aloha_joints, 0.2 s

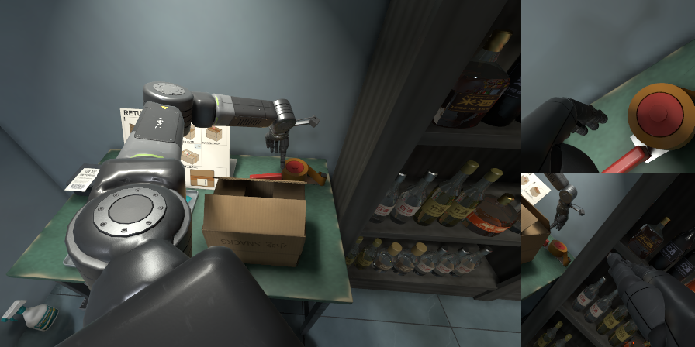R joints 23 60 14 121 108 -84 -22, 350 -269 1179, 17 30 -94, 44 83 34, 28, tips 55 104 74, 26 141 101, 4 153 102, -18 145 97, -39 121 87. L joints 77 68 -96 81 63 -63 77, 481 511 905, -12 -18 -98, -58 -79 22, 96, tips 15 12 123, 21 -106 124, 4 -107 125, -13 -107 121, -28 -104 102. Torso joints 369. Base. Head 52 46. Camera 42 65 1463, 43 55 -72, 79 -61 0
[1.348, 1.183, -1.676, 1.407, 1.097, -1.107, 1.346, 1.00, 0.015, 0.012, 0.123, 0.021, -0.106, 0.124, 0.004, -0.107, 0.125, -0.013, -0.107, 0.121, -0.028, -0.104, 0.102, 0.396, 1.051, 0.240, 2.111, 1.883, -1.467, -0.387, 0.29, 0.055, 0.104, 0.074, 0.026, 0.141, 0.101, 0.004, 0.153, 0.102, -0.018, 0.145, 0.097, -0.039, 0.121, 0.087, 0.369, 0.000, 0.000, 0.000, 0.909, 0.798]

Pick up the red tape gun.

[1.343, 1.188, -1.688, 1.383, 1.092, -1.100, 1.368, 1.00, 0.015, 0.013, 0.123, 0.021, -0.105, 0.124, 0.004, -0.106, 0.125, -0.012, -0.107, 0.121, -0.028, -0.104, 0.103, 0.390, 1.048, 0.243, 2.111, 1.881, -1.466, -0.390, 0.30, 0.055, 0.104, 0.074, 0.026, 0.143, 0.097, 0.004, 0.153, 0.102, -0.017, 0.145, 0.097, -0.040, 0.123, 0.084, 0.371, 0.000, 0.000, 0.000, 0.907, 0.798]
